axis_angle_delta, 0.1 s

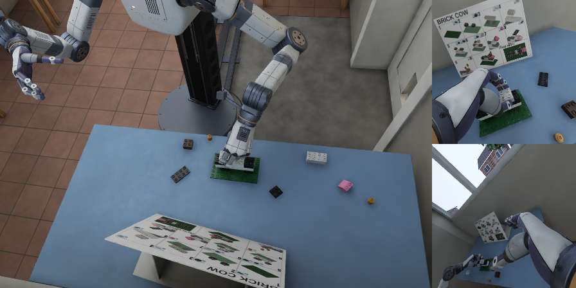R 538 -48 341, -19 96 -19, 98 19 -3, 96, tips 15 -12 123, 21 106 124, 4 106 125, -13 107 122, -28 104 102. L 431 456 84, 21 -33 -92, -94 -33 -9, 26, tips 16 -27 124, 23 -68 125, 6 -67 125, -10 -42 56, -22 -42 51. Base. Camera 838 742 1002, -40 -31 -86, -48 87 -9

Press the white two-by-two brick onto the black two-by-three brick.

right position: 0.1 0.1 -0.1; rotation: -0.54 0.84 -0.04 0.1
left position: 0.0 0.0 -1.4; rotation: -0.24 0.97 0.08 0.4; gripper: 1.1; thumb: 0.3 -2.8 -1.0; index: -0.2 1.5 -0.4; middle: 0.0 1.3 -0.5; ring: 0.0 0.0 0.0; little: 0.1 0.1 0.0
base: 0.0 0.0 0.0
